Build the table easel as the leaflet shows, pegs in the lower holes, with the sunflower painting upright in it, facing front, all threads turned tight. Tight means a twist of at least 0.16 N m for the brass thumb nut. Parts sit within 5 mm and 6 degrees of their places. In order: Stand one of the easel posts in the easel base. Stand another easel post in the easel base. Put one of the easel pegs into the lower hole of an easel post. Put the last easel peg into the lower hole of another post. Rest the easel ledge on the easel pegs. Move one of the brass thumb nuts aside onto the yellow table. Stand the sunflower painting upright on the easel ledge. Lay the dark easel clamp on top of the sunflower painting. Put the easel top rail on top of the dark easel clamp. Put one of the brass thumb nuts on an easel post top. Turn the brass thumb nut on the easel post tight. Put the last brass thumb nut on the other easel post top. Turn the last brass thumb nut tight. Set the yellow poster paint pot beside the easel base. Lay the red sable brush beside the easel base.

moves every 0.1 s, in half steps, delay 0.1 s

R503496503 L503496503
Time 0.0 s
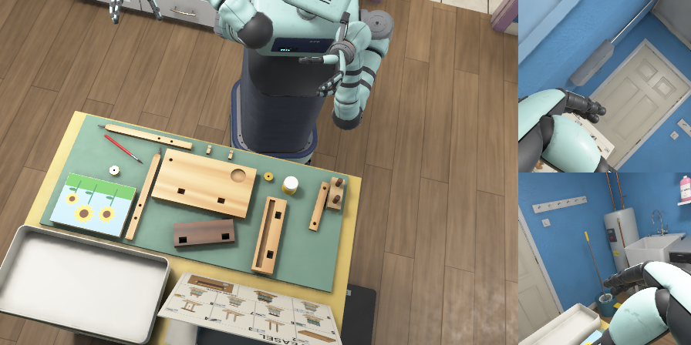C566 R447719439515545412403490478080t513490603i520589604m505590605e517729445 L551727409408491462461509592081t513510603i520411604m505410605e595804431

hold
Li501500500
Lm501500500
Li502500500m502500500
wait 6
Ri501500500
Rm501500500
Ri502500500m502500500
hold
hold
hold
hold
hold
R501492504 L502492506e518494496
R501478508498500501500e501488502 L501478508498500501500e544474492
R502462512e503474508 L501462510e563452494
R502452512e505466509 L504450511e552444504
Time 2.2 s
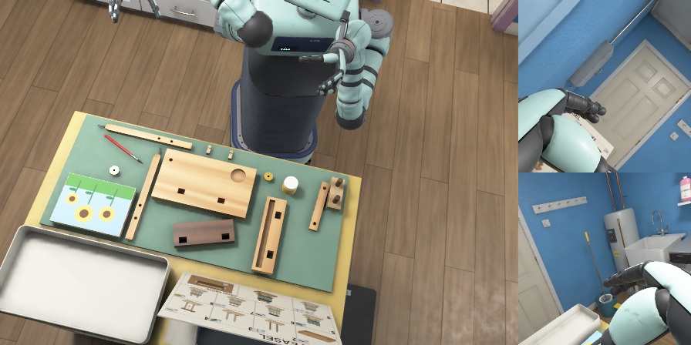C566 R447716439515545412403490478080t513490603i520589604m505590605e517725446 L551724410408490462461510592081t513510603i520411604m505410605e602797430

R503444509498500501500e505462509 L503442509e541440510
R501450504e506466506 L501450504e544446513
R502456499e506470504 L503456501500500500500e543452515
R502458499e505470503 L502460499e531458517
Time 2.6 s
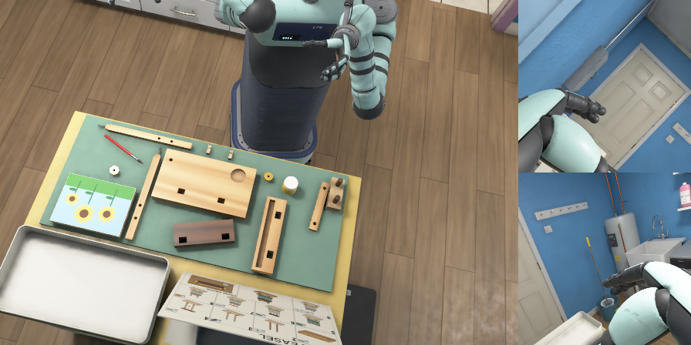C566 R447704441515544411403489478080t513490603i520589604m505590605e518716449 L551711412408490462461510592081t513510603i520411604m505410605e610784433

R502458499e504470505 L502460499e521462518
R501460502e506472504 L503460501e517464520
R501458502e504472505 L503458501e514462518
R502460499e503474503 L503462501e514464518
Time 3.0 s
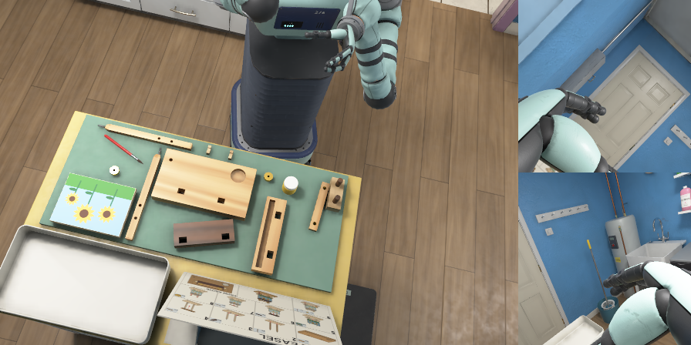C566 R447696440515544412403489478080t513490603i520589604m505590605e519709451 L551703411408490462461510592081t513510603i520411604m505410605e614775437

R502462499502500499500e505474503 L502464499e514464518
R501462497e505474503 L501462497e513464519
R503466497e504476501 L501466497502500499500e509470520
R503476497e506482498 L501478497e501484521
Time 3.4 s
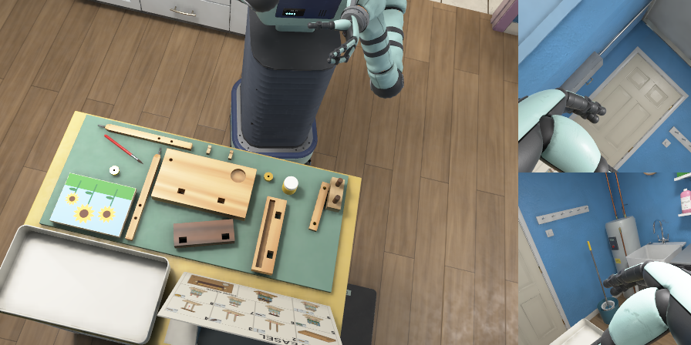C566 R447688439515545412403490478080t513490603i520589604m505590605e520702452 L551695410408490462461510592081t513510603i520411604m505410605e616767441

R501490497 L501492497e498500513
hold
hold
hold
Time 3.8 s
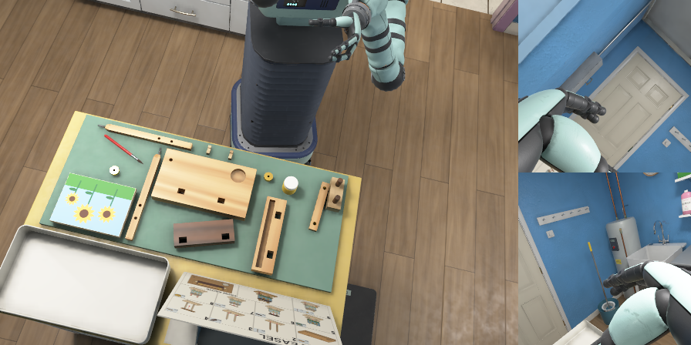C566 R447687439515545412403490478080t513490603i520589604m505590605e520701452 L551695409408490462461509592081t513510603i520411604m505410605e615767443

R501494504500500500500
L503494508
B504495496
B511486489
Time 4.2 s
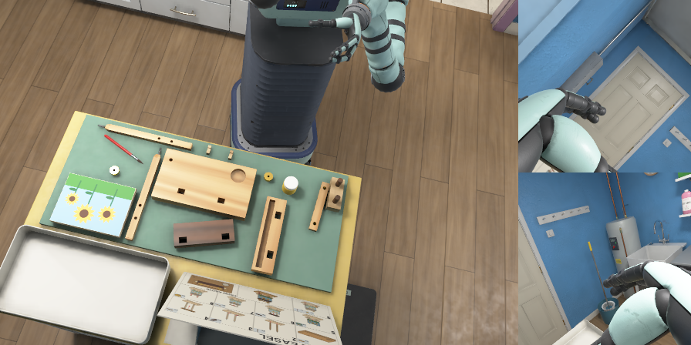C566 R447686439515545412403489478080t513490603i520589604m505590605e519701451 L551694410408490463462510592081t513510603i520411604m505410605e614767441

B519476481
B527466473
B533459467
B536454463
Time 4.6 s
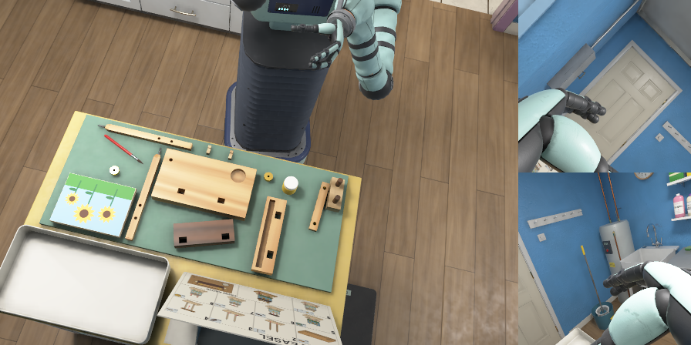C566 R430686436509545411402489484080t513490603i520589604m505590605e499702443 L532694401406490469468509594081t513510603i520411604m505410605e593767426

B537451461
R504492514 B537452462
B534456465
B530461469
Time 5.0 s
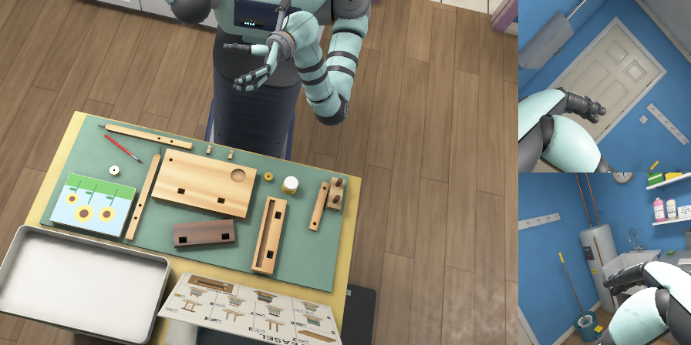C566 R398687435499545411401490496080t513490603i520589604m505590605e469701435 L494694388403491480479509597081t513510603i520411604m505410605e561767407

B524469475
B517479483
B508490492
hold
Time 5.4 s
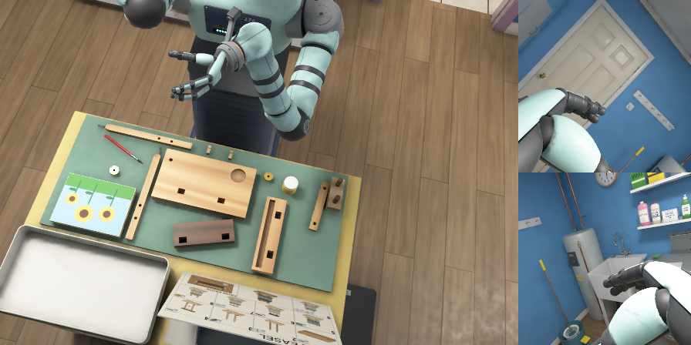C566 R379687437493545411400490502080t513490603i520589604m505590605e455701432 L472695383401491486485509598081t513510603i520411604m505410605e545767399

hold
hold
hold
hold
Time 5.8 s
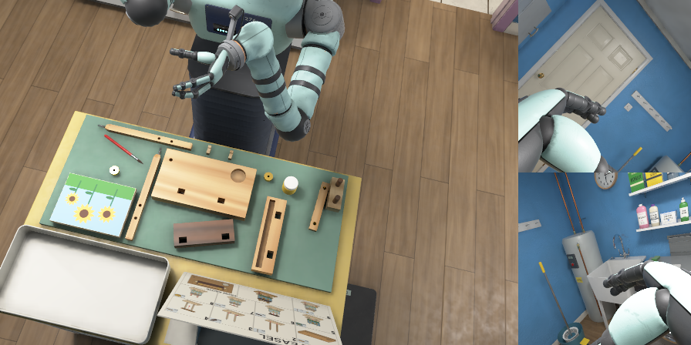C566 R382686438493545411401489503080t513490603i520589604m505590605e455701432 L475694384401490486485510598081t513510603i520411604m505410605e545767399

hold
hold
hold
hold
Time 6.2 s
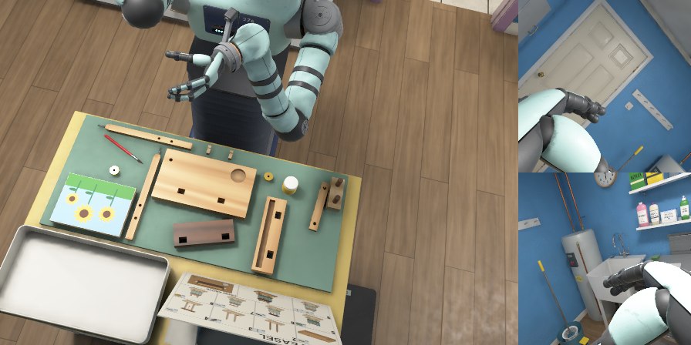C566 R380687437493545411401490503080t513490603i520589604m505590605e455701432 L474694383401491486485509598081t513510603i520411604m505410605e545767399

hold
hold
R497494502503504505500
R495488508508508512500
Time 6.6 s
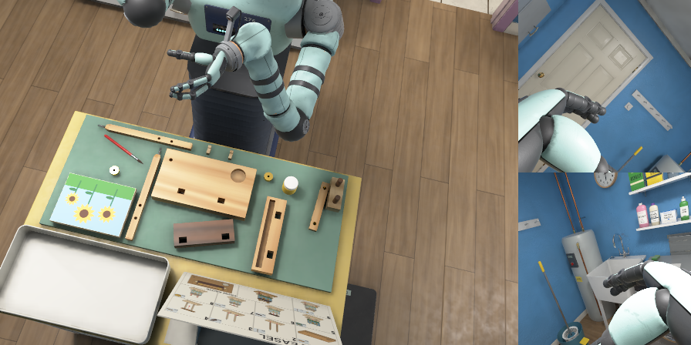C566 R380686437491546412401488504080t513490603i520589604m505590605e454702431 L474694383401490486485509598081t513510603i520411604m505410605e545767399

R495480510512512519500
R495472510518516524500
R495466508524522530500
R498462501529524538500
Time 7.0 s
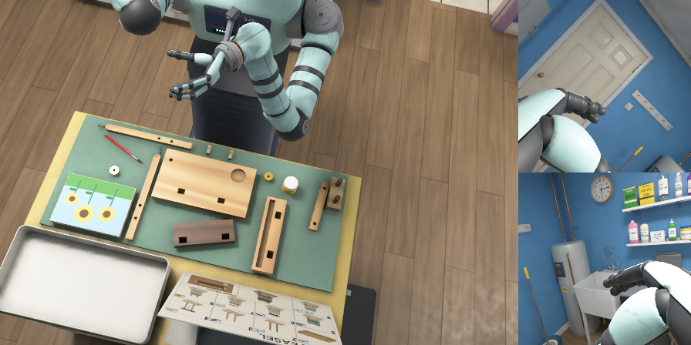C566 R379682439476553419404473511080t513490603i520589604m505590605e450708428 L474694383401490486485509598081t513510603i520411604m505410605e545767399

R506456491536526546500
R517452478543528553500e457584470
R531452459552528559500e452594474
R545458433561528563500e449602480
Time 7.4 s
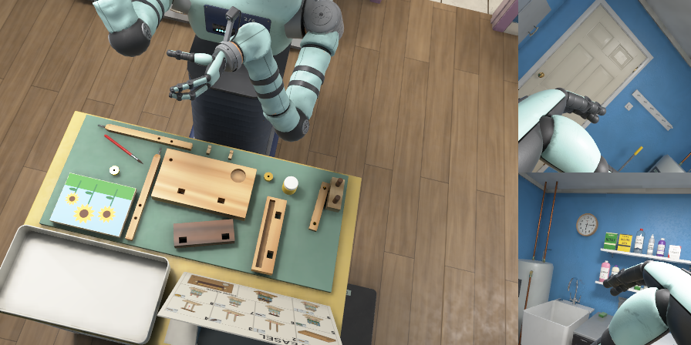C566 R379673436441559446424437515080t513490603i520589604m505590605e441724422 L474694383401491486485509598081t513510603i520411604m505410605e545767399

R559474403569528567500e448614488
R572500371578524574500e444628498
R585536339587520577500e445632511
R596582313596514579500e447634525
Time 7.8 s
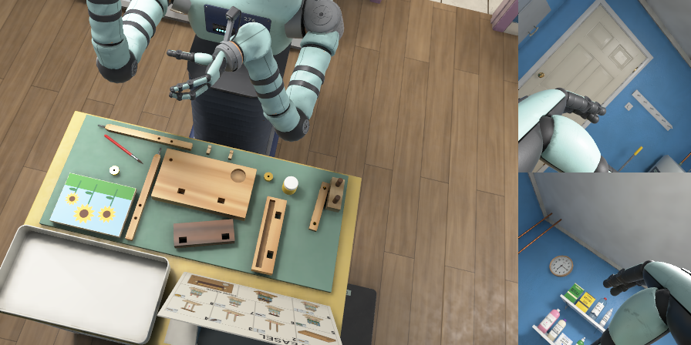C566 R392670414407536491466408481080t513490603i520589604m505590605e430750422 L474694383401491486485509598081t513510603i520411604m505410605e545767399

R605634297609506578500e452624536
R619682296627500576500e463604538
R631710312647498577500e478568528
R637706346659500579500e495524510
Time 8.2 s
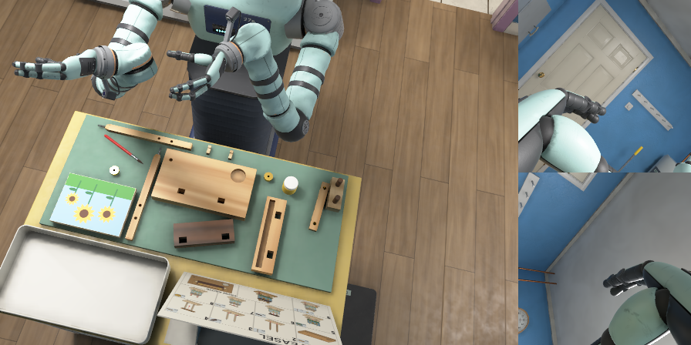C566 R416701369402478502509453412080t513490603i520589604m505590605e422771429 L474694383401491486485509598081t513510603i520411604m505410605e545766399

R626678389659500581500e507488493
R609646426652498586500e514468484
R589628450644496591500e516458480
R569620467637490593500e518454479
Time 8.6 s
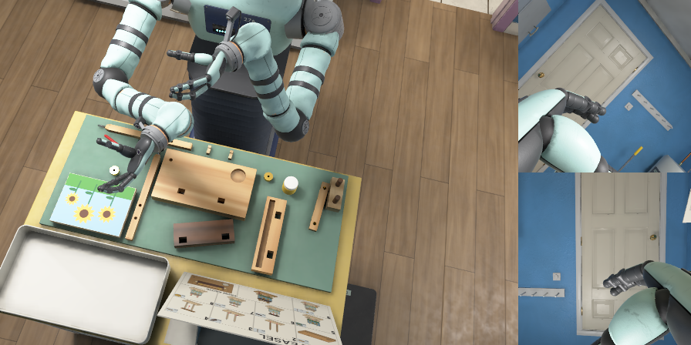C566 R442738345430446453498567426080t513490603i520589604m505590605e425767426 L474694383401490486485509598081t513510603i520411604m505410605e544766399

R549614480633486593500e517456482
R530610495629484591500e517456486
R512604507624482587500e517460489
R496592517619480578500e515460490
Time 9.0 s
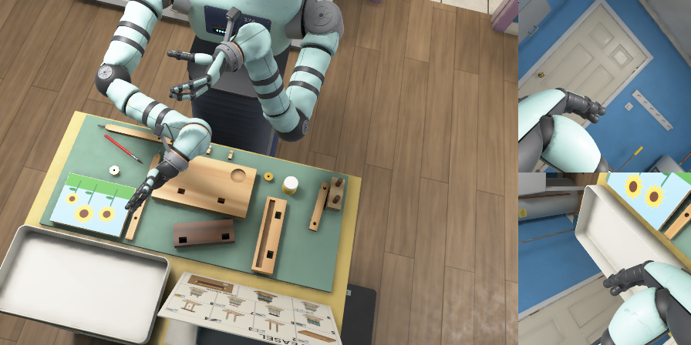C566 R452765340466483407441580507080t513490603i520589604m505590605e428758423 L474694383401490486485509598081t513510603i520411604m505410605e545766399

R484580527614480567500e514462489
R473568532609482559500e513464491
R468556535601484550500e515468493
R467540538592486541500e514472496
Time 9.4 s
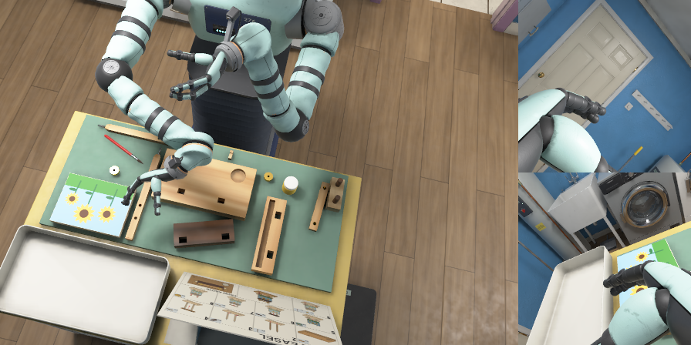C566 R448785345472548416410518540080t513490603i520589604m505590605e431750421 L474694383401490486485509598081t513510603i520411604m505410605e544766399

R467528538583490533500e512478497
R469520537571492526500e511480498
R473514532561494518500e511488495
R477506527549496514500e510492496
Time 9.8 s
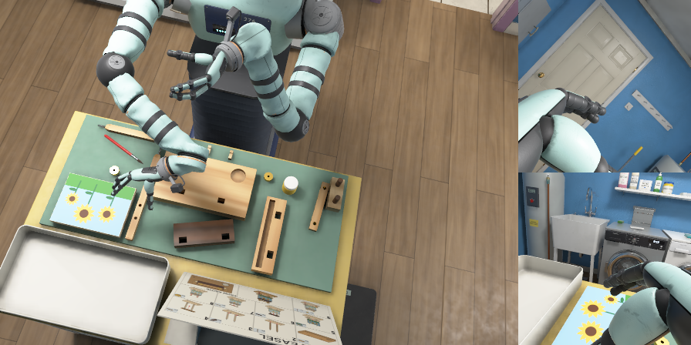C566 R441792354463580453408474530080t513490603i520589604m505590605e432745421 L474694383401490486485509598081t513510603i520411604m505410605e544766399

R482502521537496510500e506494498
R489498516525498505500
R495498510513500501500
hold
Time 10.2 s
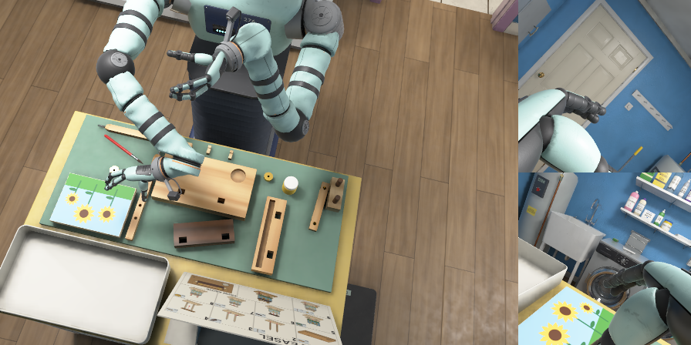C566 R437794358458587473409463520080t513490603i520589604m505590605e433743421 L474694383401490486485509598081t513510603i520411604m505410605e544766399

hold
hold
hold
R502496506
R502494506
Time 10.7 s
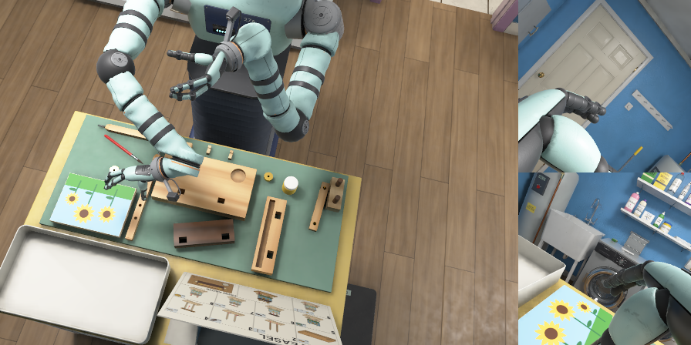C566 R437794358459587474409463519080t513490603i520589604m505590605e433743421 L474694383401490486485509598081t513510603i520411604m505410605e544766399

R502492506
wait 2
R501496502
E502501
E519510
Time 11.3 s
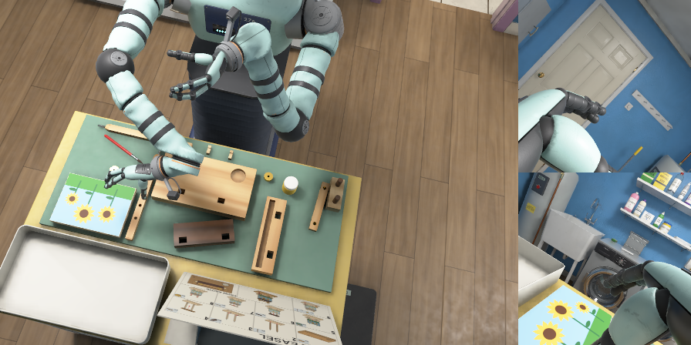C566 R437793358459587474409463519080t513490603i520589604m505590605e433742421 L474694383401490486485509598081t513510603i520411604m505410605e544766399

E547525
E575540
E587547
E577541
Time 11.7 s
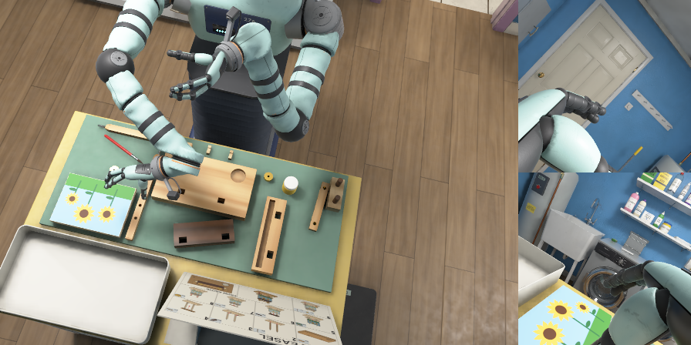C566 R437793359459587474409463519080t513490603i520589604m505590605e433742421 L474694383401490486485509598081t513510603i520411604m505410605e544766399

E549527
hold
hold
hold
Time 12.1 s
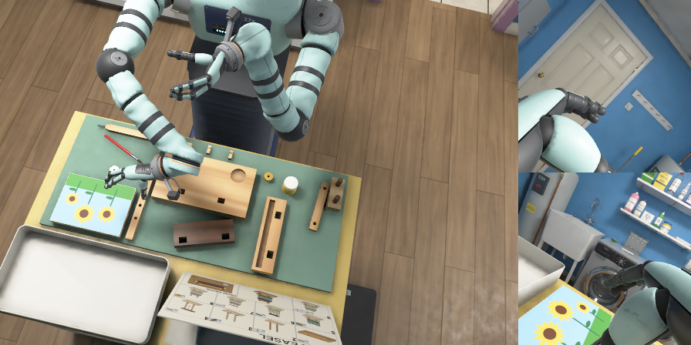C566 R437793359459587474409463519080t513490603i520589604m505590605e433742421 L474694383401490486485509598081t513510603i520411604m505410605e544766399

hold
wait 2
R503520504t500503501i500494501m500497500
R506544503t500508501i500492501m500491500
R506560503t500511501m500489500
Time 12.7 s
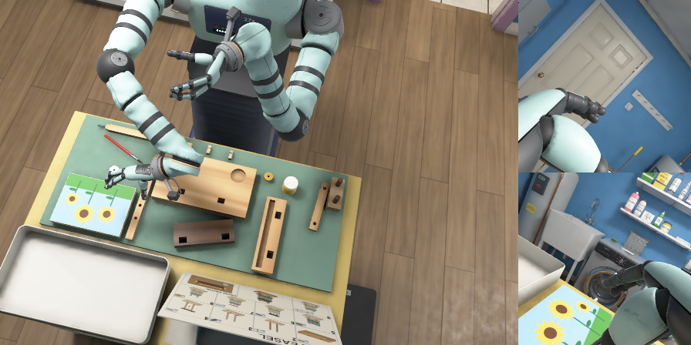C566 R437797359459587474409463519080t513491604i520586605m505588605e433746420 L474694383401490486485509598081t513510603i520411604m505410605e544766399

R508568503t500506500i500495500m500495500
R506560503t500504500i500497500m500496500
R505544505t500506501i500495501m500496500
R505522505t500501500i500499500m500498500
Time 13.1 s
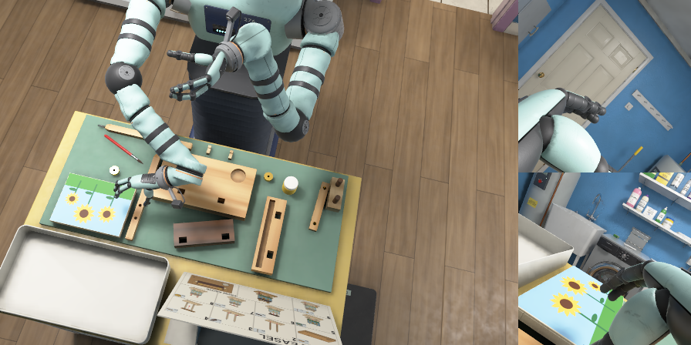C566 R439811358458587474409463520067t513499604i520579605m505580605e436757420 L474694383401490486485509598081t513510603i520411604m505410605e544766399

R503504504
hold
hold
R499510504
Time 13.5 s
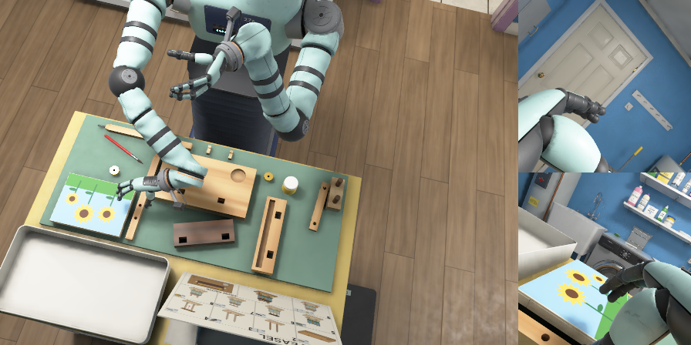C566 R439813359459587474409463519065t513500604i520578605m505578605e437758421 L474694383401490486485509598081t513510603i520411604m505410605e544766399

R497524505
R499528504
R499528504
R497522506
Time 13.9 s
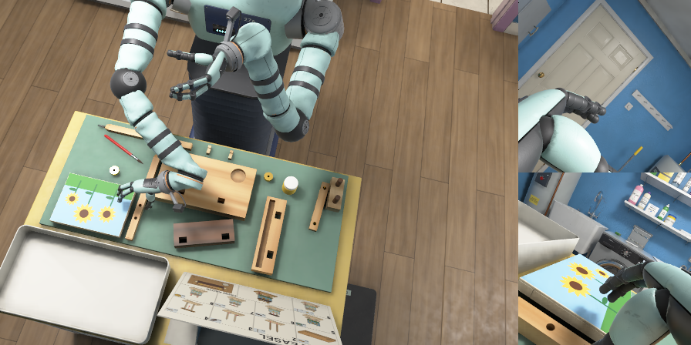C566 R438819359459587474409463520065t513500604i520578605m505578605e438762421 L474694383401490486485509598081t513510603i520411604m505410605e544766399

R495514509
R493506511
R493500511
R491498511
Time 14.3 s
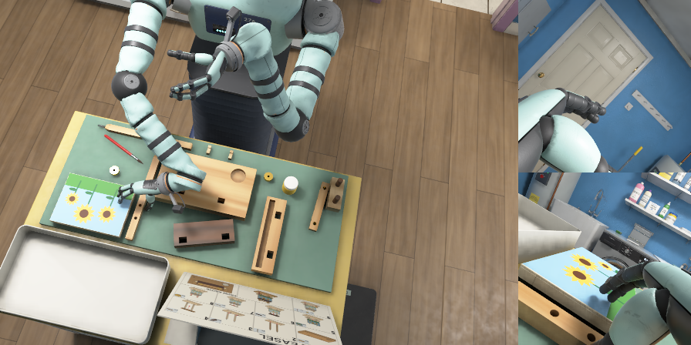C566 R437822360459587474409463519066t515499604i520578605m505578605e436763422 L474694383401490486485509598081t513510603i520411604m505410605e544766399

R490498514t497502500
R490498514
R490498514t496502500
R493490511t495502500
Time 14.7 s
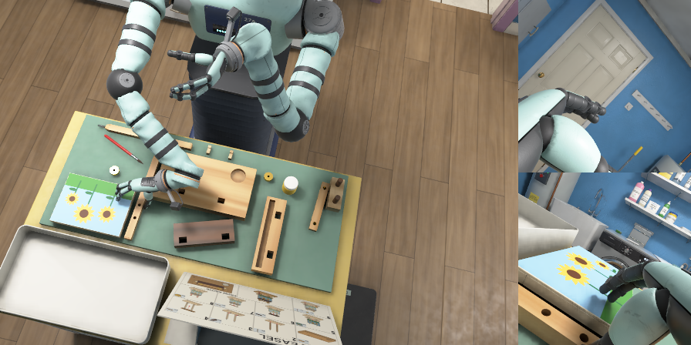C566 R435822362459587474409463520066t515499604i520578605m505578605e433762422 L474694383401490486485509598081t513510603i520411604m505410605e545767399

R497482506t496503500i500497500m500497500
R501472506500502500500t500502500i500492500m500492500
R508468511497502496500t501501500i500488500m500488500
R513476524494500485500t501502500i500497500m500495500
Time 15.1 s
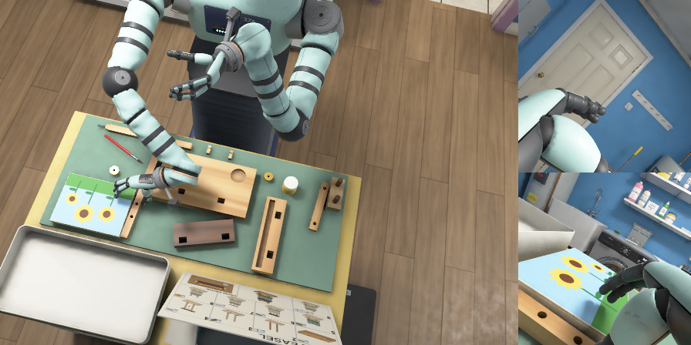C566 R435818363459587474409464520059t512501604i520573605m505574605e431758422 L474694383401490486485509598081t513510603i520411604m505410605e544766399

R515486538488498473500t501512500i500498500m500498499
R516492546486498470500t501503500i500498500m500498500
R516496546485500468500t500506500i500495500m500495500
R516498544488500469500t500505500
